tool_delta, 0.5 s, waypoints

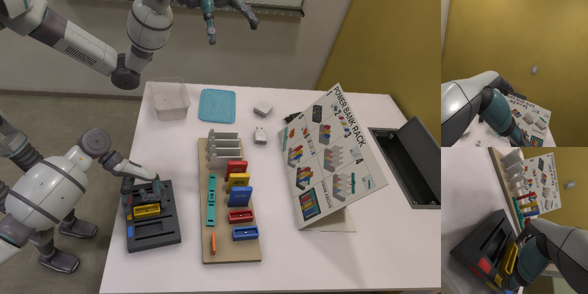R -158 815 465, 16 80 -58, 96 -1 26, 62, tips 22 2 153, 22 114 155, 9 54 91. L 74 383 810, 52 53 -67, -85 22 -48, 119, tips 21 14 152, 30 -130 154, 6 -130 154. Base. Camera 876, 7 74 67, 100 -10 0

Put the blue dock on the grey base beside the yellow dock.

R466526478500500501501t500500500i500500500m500500501 B500500500
